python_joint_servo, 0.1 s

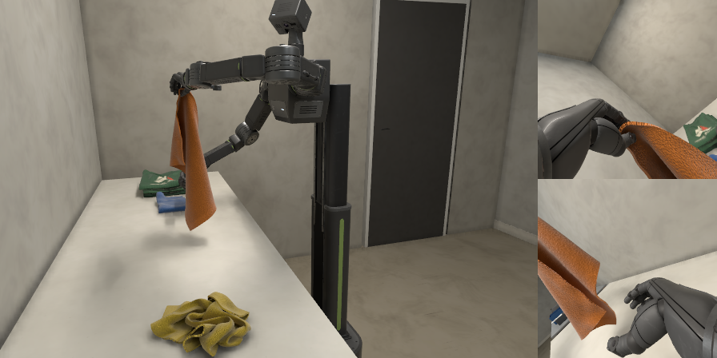R joints 17 35 -34 64 135 -59 -29, 469 -147 988, -30 93 -21, 95 31 0, 54, tips 13 6 104, 18 72 105, 3 72 105, -11 73 102, -23 75 92. L joints 102 58 -102 112 -6 19 92, 503 49 1352, 28 -66 -70, -12 70 -71, 0, tips 15 -40 102, 18 -52 107, 5 -47 105, -10 -42 102, -23 -44 92. Torso joints 933. Base. Camera 588 1440 1372, -27 -93 -24, -96 28 -2
right.servo_j([0.299, 0.602, -0.593, 1.120, 2.349, -1.021, -0.504])
right.gripper.move(0.054)
right.move_thumb(0.013, 0.006, 0.104)
right.move_index(0.018, 0.072, 0.105)
right.move_middle(0.003, 0.072, 0.105)
right.move_ring(-0.011, 0.073, 0.102)
right.move_little(-0.023, 0.075, 0.092)
left.servo_j([1.786, 1.005, -1.784, 1.962, -0.103, 0.324, 1.613])
left.gripper.move(0.000)
left.move_thumb(0.015, -0.040, 0.102)
left.move_index(0.018, -0.052, 0.107)
left.move_middle(0.005, -0.047, 0.105)
left.move_ring(-0.010, -0.042, 0.102)
left.move_little(-0.023, -0.044, 0.092)
torso.move(0.933)
base.move(0.000, 0.000, 0.000)

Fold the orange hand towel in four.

right.servo_j([0.358, 0.546, -0.622, 1.035, 2.336, -1.084, -0.511])
right.move_middle(0.003, 0.073, 0.105)
left.servo_j([1.743, 0.981, -1.739, 1.894, -0.100, 0.478, 1.588])
left.move_thumb(0.018, -0.071, 0.080)
left.move_index(0.017, -0.025, 0.094)
left.move_middle(0.004, -0.036, 0.099)
